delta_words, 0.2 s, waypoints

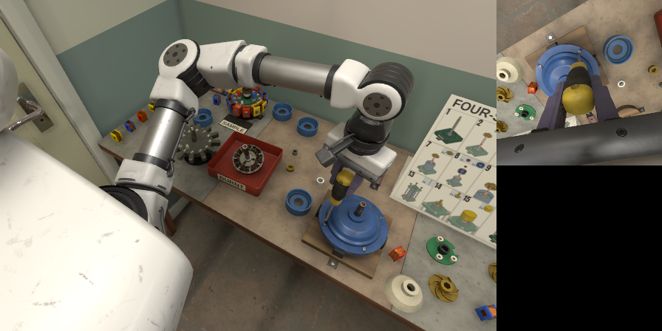R 192 467 333, -1 100 0, -70 0 72, 30. Base. Camera 1499, 0 77 63, 100 1 0

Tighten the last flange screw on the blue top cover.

R left 1 away 1 ccw 30 close 10 B500500500
